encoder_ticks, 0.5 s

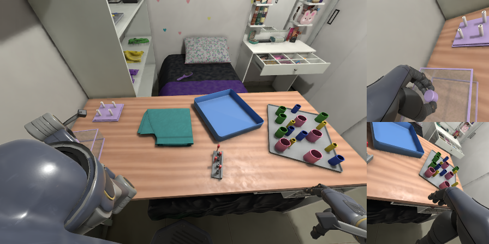R joints 97 18 -71 142 31 -107 -1, 328 -274 185, 0 0 -100, 100 0 0, 96, tips 15 -12 123, 21 106 124, 4 106 125, -13 107 122, -28 104 102. L joints 57 23 18 105 -6 -89 -3, 227 620 129, 0 0 -100, -26 -96 0, 18, tips 15 -29 124, 24 -63 126, 6 -61 125, -10 -41 57, -22 -41 51. Torso joints 656. Base. Head 24 49. Camera 104 33 665, 60 27 -75, 41 -91 0
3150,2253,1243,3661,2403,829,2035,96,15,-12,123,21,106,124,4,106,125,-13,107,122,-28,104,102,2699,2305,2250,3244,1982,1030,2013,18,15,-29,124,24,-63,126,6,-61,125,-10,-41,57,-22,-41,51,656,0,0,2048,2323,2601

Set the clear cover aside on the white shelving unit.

3150,2253,1242,3659,2402,830,2034,96,15,-12,123,21,106,124,4,106,125,-13,107,122,-28,104,102,2833,2291,2330,3278,2111,986,1799,3,18,-49,118,22,-51,122,6,-53,121,-11,-43,56,-21,-41,51,656,0,0,2048,2323,2601
